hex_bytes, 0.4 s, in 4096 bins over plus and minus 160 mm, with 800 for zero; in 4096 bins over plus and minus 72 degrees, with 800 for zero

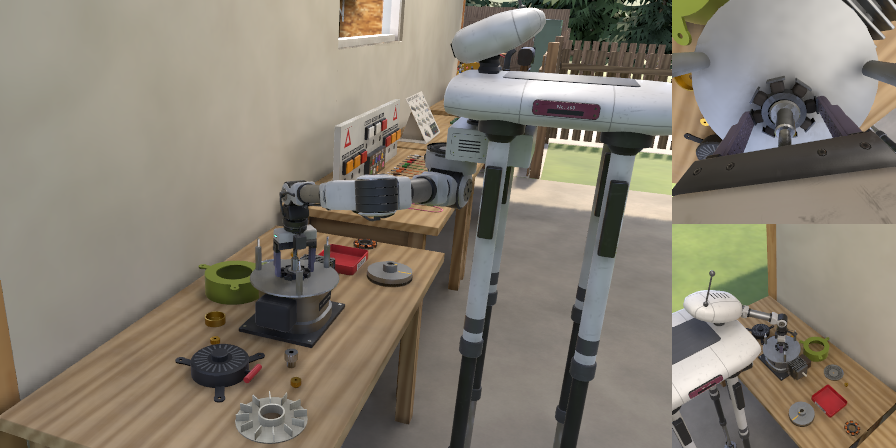R -92 694 1572, -1 100 0, 91 0 42, 88. Base. Camera 850, 1 33 94, 100 -3 0

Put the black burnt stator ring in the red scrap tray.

80980E4E2800800800500800800800
